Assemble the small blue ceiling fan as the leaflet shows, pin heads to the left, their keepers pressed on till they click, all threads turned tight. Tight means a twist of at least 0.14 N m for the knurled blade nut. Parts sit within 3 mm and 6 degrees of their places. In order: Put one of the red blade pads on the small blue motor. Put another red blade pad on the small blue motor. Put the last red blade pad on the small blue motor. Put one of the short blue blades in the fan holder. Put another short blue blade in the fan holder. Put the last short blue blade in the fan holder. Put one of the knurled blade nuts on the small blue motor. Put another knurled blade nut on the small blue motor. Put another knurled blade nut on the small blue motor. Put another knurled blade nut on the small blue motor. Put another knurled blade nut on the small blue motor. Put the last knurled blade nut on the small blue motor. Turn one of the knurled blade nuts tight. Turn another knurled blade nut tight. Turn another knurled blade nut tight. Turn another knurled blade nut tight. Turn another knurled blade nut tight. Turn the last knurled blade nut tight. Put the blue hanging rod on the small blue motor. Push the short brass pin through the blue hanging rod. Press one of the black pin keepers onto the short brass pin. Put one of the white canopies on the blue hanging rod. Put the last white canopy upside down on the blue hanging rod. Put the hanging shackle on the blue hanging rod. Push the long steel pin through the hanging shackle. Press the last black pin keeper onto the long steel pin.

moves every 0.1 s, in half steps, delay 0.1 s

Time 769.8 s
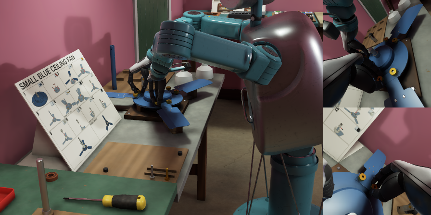C520 R475631652500600500411500545010t514534624i524558625m505559624e530576707 L493631620500600499523499403011t515466625i524441625m506440625e507557529

R499498502501568498500t504518494 L499498502500568500500i499505498m500503498e479590486
R498500501502580499500t504519493i498491497m500493497e478500428 L499500502500580500500t500488496i499504499m500502499e476600504
R499500502502586501500t504521493m500492497e480482418 L501498502500586500500
R499498502502558501500t504521492 L501498502502560499500t500487496i499506498m500503499
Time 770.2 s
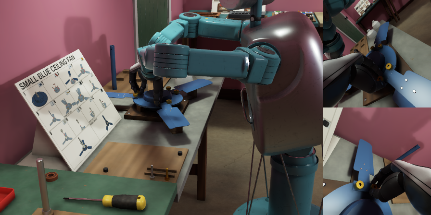C520 R475631652500600500448500585010t514534624i524559625m505559624e526575692 L493631620500600500469500405011t516466624i524440625m506440625e503575530

R499498502500524500500
Rt505519493
hold
Rt504514495i499493497m500494497 Lt500489497i499504499m500502499
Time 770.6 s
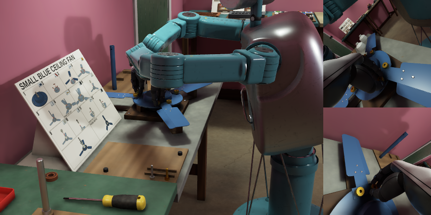C520 R475631652499600500457500590010t514534624i524559625m505559625e525574690 L493631620500600501459501409011t516467625i525441625m506441625e502576531

R499500502501498498500t501506498i499497499m500498499 L503498503498498499500t500496499i499501500m500501500
R499500502501494498500t499500500i500501500m500501500 L502500501498494501500t500501500i500499500m500499500
R499500502500484500500t500499500i500502500 L502500501499486502500t500501500i500499500
R502500501500472500500t500499500i500502500m500502500e506488522 L502500501500474500500t500501500i500498500m500498500
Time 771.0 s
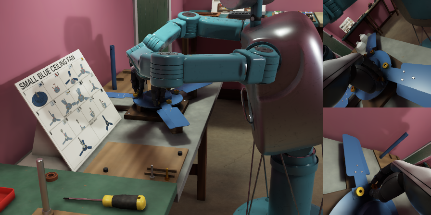C520 R475631652500600500454500589013t514532624i524560625m505560625e526574691 L493631620500600500462500407014t516469625i524440625m506440625e502576531

R502500501501452498500t500499500i500502500m500503500 L500500500498452499500t500501500i500497500m500497500
R500500500501434498500i500502500 L500500500498434499500t500502500i500497500m500496500e516454479
R499500502500426500500t500499499 L502500501500426500500t500502499m500496500
R499500502498426499500t500500499e524492564 L502500501500426500500m500496500
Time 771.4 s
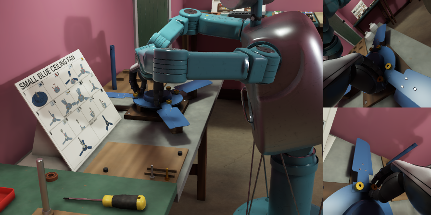C520 R475631652500600501424500565018t514530624i524562625m505563625e529572701 L493631620500600500500500400019t516471625i524437625m506437624e505568527

R500500500498428499500 L502500499501428498500e503494495
R500500500500426500500 L502500501500426500500m500501500e493524504
R500500500500418500500 L498500499500416500500m500501501
R502500501498412499500 L498498501502408501500t500499500
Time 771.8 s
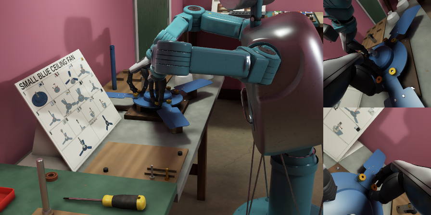C520 R475631652500600501401500514018t514530623i524562625m505563625e535571714 L494631620500600499552499414021t516472624i525436625m506435625e504568528

R501502502498410499500e530514549 L499500502502408501500i499499500
R499502502498412499500i500501500e526500536 L499500502500410500500
R498498501498414499500t500500501 L499500502498414499500
R498498501498418499500i500501500m501501500 L500500500498416501500
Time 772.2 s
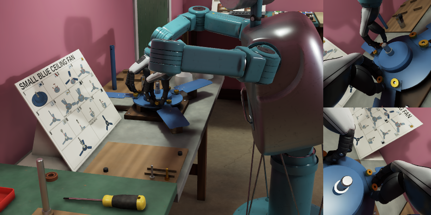C520 R475631652500600501413500451018t514530623i524563625m505563625e540573722 L493631620500600501593500464021t516471624i524435625m506435625e500567543

R498500499498420499500t501499501 L500502500498418499500e488498586
R498500499500416500500i500501500e484564483 L500502500498414499500e495488588
R500500500500408500500 L500500500498408499500e508462595
R502504501500400500500 L500500500498402499500e516450589
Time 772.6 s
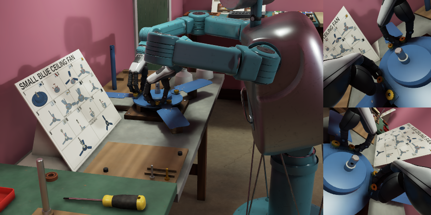C520 R475631652500600500457500410020t515529624i524564625m506564625e537584719 L493631620500600501597500526021t516471624i524435625m506435625e499564561

R500500500500394500500 L501500498498396499500e519466586
R501500496500410500500m500501501 L500500500500412500500e515480560
R501500496500452500500 L500498500500454500500
Rm500503501
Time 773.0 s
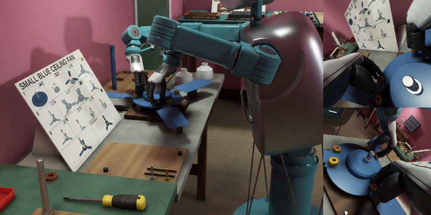C520 R475631652500600499522499402020t515529624i524564625m506563625e529586705 L493631620500600500560500580021t516471624i524435625m506435625e501559573

R500502500
Rm501500500
hold
hold
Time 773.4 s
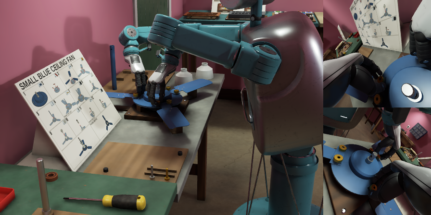C520 R475631652500600500524499403021t515529624i524564625m507565625e529586704 L493631620500600500559500581021t516471624i524435625m506435625e501559573

R498502501m499500500
Rm499500500
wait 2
R498500499502502501500t500505500i500497501m500495500 Lt499496500i500505500m500505500
R498500499502504501500 L500502500500504500500
R498502501500508500500t500505500i500495500m500494500 L500500500500506500500t500496500i500505500m500505500
